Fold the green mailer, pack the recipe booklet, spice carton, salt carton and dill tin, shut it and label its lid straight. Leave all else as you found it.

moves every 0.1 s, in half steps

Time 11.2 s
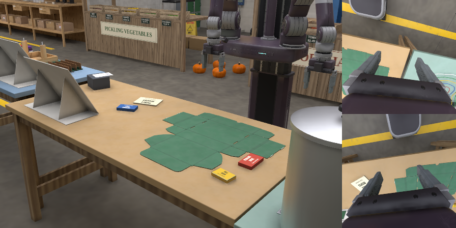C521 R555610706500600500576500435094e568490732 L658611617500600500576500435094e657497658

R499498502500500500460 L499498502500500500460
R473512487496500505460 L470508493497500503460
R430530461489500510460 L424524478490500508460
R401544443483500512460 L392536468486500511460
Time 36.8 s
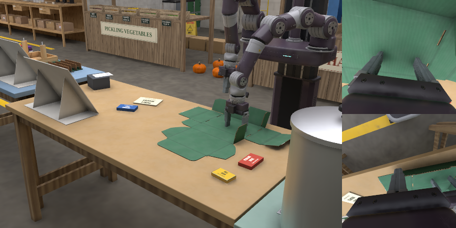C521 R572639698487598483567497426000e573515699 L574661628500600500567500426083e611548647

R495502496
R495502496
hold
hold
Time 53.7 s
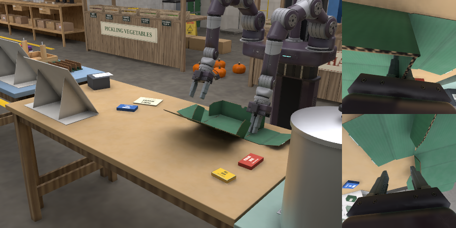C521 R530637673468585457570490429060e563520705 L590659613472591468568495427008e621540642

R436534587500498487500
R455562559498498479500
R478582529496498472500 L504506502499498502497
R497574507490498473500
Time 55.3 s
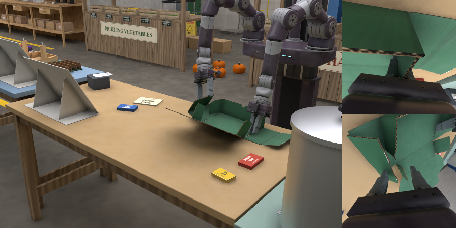C521 R543633662499581441562454436060e556521707 L590659613472590468568495427011e621540642

R557468443 L504508502500500500503
R556482440 L503508503500500500495
R546490453
R501482503
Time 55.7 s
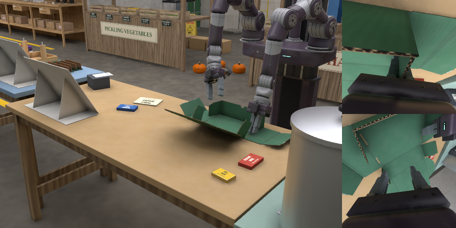C521 R553630651499580441562454436060e566517699 L590659613472591468568495427008e621540642

R450472556
R421476585
R414490590
R414498590
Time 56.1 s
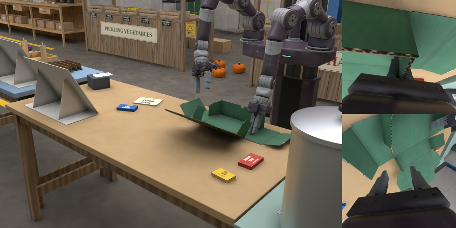C521 R537626668500580440562453437060e557514712 L590659613472590468568495427007e621540642

R414504590
R419524586504502502500
R427546577505500504500
R455576550503500503500
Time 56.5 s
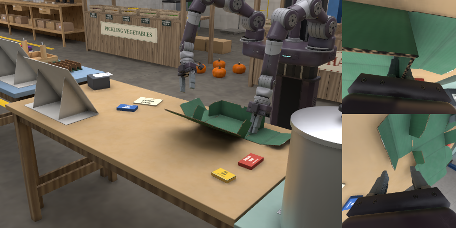C521 R520633685499581441563454437060e546520725 L590659613472590468568495427007e621540642

R485596517500502500500
R517596486
R539578463498502499500
R551548451
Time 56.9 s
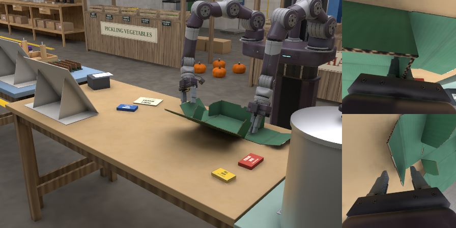C521 R525651680500580440561452437060e541537722 L590659613472590468568495427007e621540642

R556520446
R551488451501500503500
R546466457
R540454461
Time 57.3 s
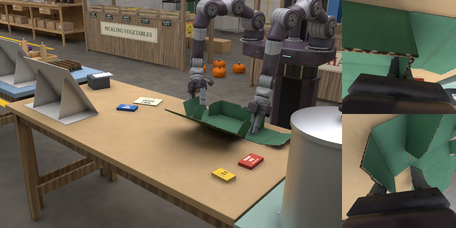C521 R535648670499580441562454436060e547535712 L590659613472590468568495427008e621540642

R540454461
R545464455502500501500
R548476449505498504500
R547488451510498511500
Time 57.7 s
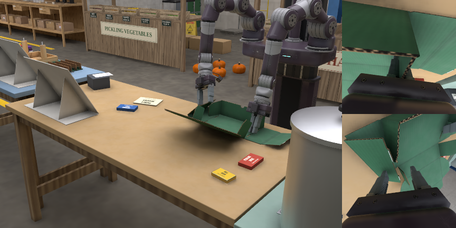C521 R544641661497582444563458435060e556527704 L590659614472590468568495427008e621540642

R542496458515500516500 L503506499
R528498473511500509500
hold
hold
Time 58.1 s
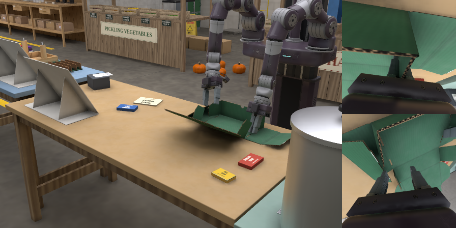C521 R548641656491586449565466432060e564524697 L590659613472591468568495427008e621540642

hold
hold
R504482511499500502490
R505464522
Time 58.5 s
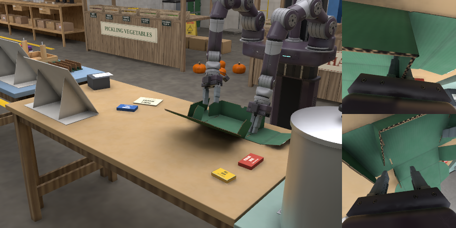C521 R548639658491585449566466433050e564523698 L590659613472591468568495427008e621540642

R503456528
R496456529
R466456540506500511500
R436456552512502526500
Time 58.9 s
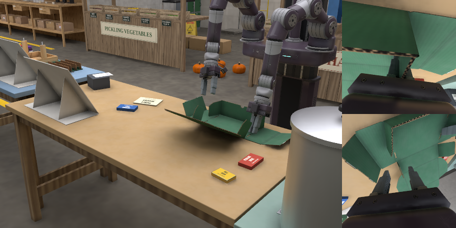C521 R543629666486586451567472432050e565514704 L590659613472591468568495427008e621540642

R420456558514504533500e499464539
R421460556514504531500e498472534
R450476536511502518500
R482490511
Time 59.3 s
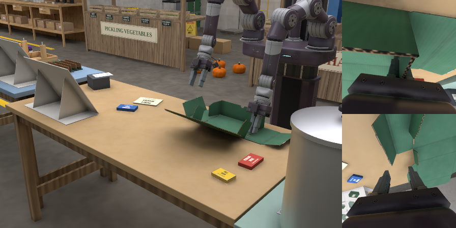C521 R530623675470586458570489429050e565507712 L590659613472591468568495427008e621540642

R497498501
hold
hold
hold
R502498501499500502500
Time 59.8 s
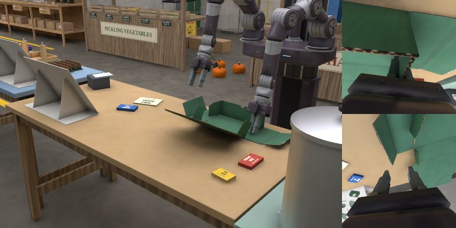C521 R530623675470586458570489429050e565507712 L590659613472591468568495427008e621540642

R504496502
hold
hold
hold
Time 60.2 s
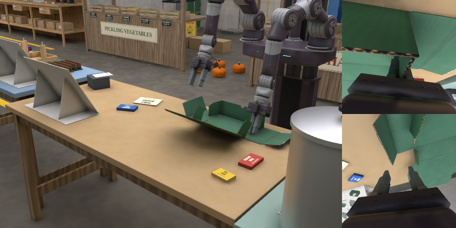C521 R530622675469585458570490429050e565507712 L590659613472591468568495427008e621540642

R488524508489500491500
R475550517477500478500
R471560524472498474500
R474558523474498475500
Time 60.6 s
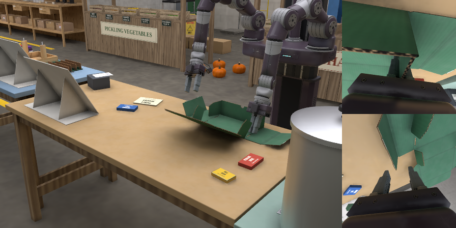C521 R525632678482581445567469433050e553517717 L590659613472591468568495427008e621540642

R487558514479498479500
R500556504485500484500
R510552493
R517550486498500499500
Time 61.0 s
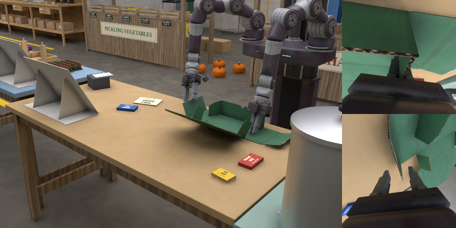C521 R525645678490578438564457436050e544531720 L590659613472591468568495427008e621540642

R521550483
R518546484
R513528491
hold
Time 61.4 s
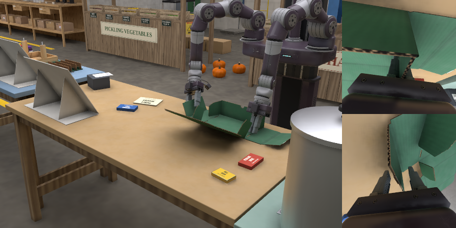C521 R528653676490578438564457436050e544540717 L590659613472591468568495427008e621540642

R502500501
hold
R500498500500500500460
R502498501500500500460
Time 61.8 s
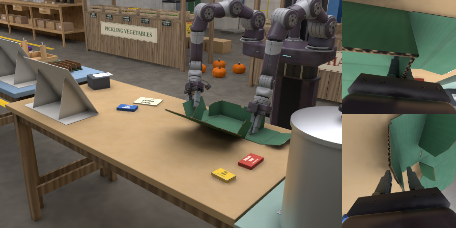C521 R528653676490578438564457436027e544540717 L590659613472591468568495427008e621540642

R502498501500500500460
R503498499500500500488
R500494500502500501500
R504478495509502509500
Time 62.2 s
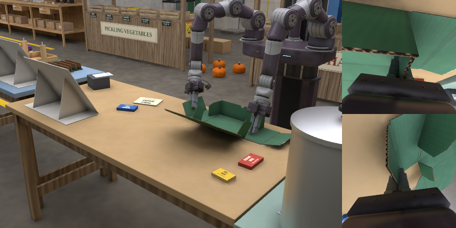C521 R528652676490578438565458436006e544540717 L590659613472591468568495427008e621540642

R509458489517502516500
R517448482518500517500
R522450477517500516500
R528456473517500516500 L504506502500500500496
